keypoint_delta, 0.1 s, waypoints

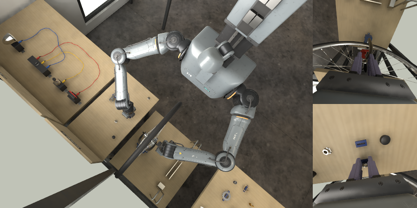R -43 1429 322, 3 100 -2, 66 0 75, 21. L 180 1349 73, -8 99 7, -66 0 -75, 21. Base. Camera 1458, 11 95 28, 99 -11 0

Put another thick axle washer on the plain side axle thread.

R507470486514500516487499485 L500500500514500515486500484
